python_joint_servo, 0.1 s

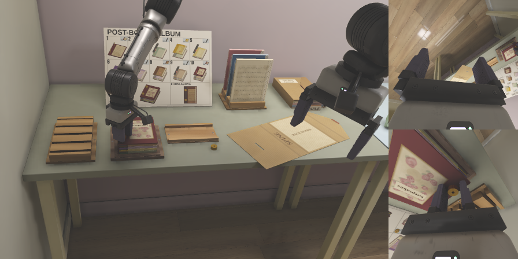R joints -10 30 -16 82 27 -65 99, 293 -375 72, 0 -1 -100, 100 4 0, 28. L joints 39 39 -52 110 55 -92 -139, 473 182 389, 9 -14 -99, -24 -96 12, 94. Torso joints 759. Base. Camera 1021 177 693, -77 -33 -54, -45 89 9
right.servo_j([-0.178, 0.517, -0.279, 1.429, 0.474, -1.135, 1.724])
right.gripper.move(0.028)
left.servo_j([0.681, 0.688, -0.913, 1.922, 0.967, -1.605, -2.430])
left.gripper.move(0.094)
torso.move(0.759)
base.move(0.000, 0.000, 0.000)

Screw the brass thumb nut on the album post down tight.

right.servo_j([-0.136, 0.613, -0.434, 1.429, 0.546, -1.076, 1.330])
